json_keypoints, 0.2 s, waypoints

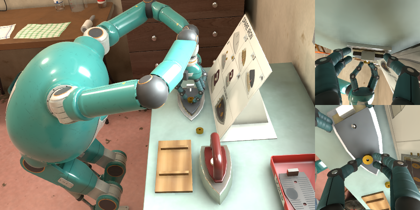R 490 -57 49, 0 0 -100, 94 -34 0, 24, tips 0 -21 145, 12 20 146, -12 20 146. L 491 51 25, -4 -79 -61, 100 -1 -7, 76, tips 0 47 145, 12 -46 147, -12 -46 147. Base. Camera 495 -1163 830, -10 80 -59, 99 5 -9
{"right": {"points": [489.7, -57.9, 168.6, 469.2, -49.8, 48.6, 510.6, -64.8, 48.6], "thumb": [0.0, -21.1, 145.4], "index": [11.5, 20.1, 146.4], "middle": [-11.5, 19.9, 146.2]}, "left": {"points": [495.9, 146.4, 97.5, 538.4, 50.7, 21.7, 442.7, 51.3, 28.0], "thumb": [0.0, 47.2, 145.4], "index": [11.5, -46.1, 146.5], "middle": [-11.5, -45.6, 146.8]}, "base": [0.0, 0.0, 0.000]}

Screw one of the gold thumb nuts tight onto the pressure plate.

{"right": {"points": [490.2, -58.4, 167.0, 468.7, -61.3, 47.0, 512.1, -54.8, 47.1], "thumb": [0.0, -20.4, 145.3], "index": [11.5, 20.2, 146.4], "middle": [-11.5, 19.6, 146.2]}, "left": {"points": [496.6, 146.4, 89.0, 537.3, 51.5, 11.1, 441.0, 52.2, 19.9], "thumb": [0.0, 47.2, 146.3], "index": [11.5, -46.6, 146.5]}}
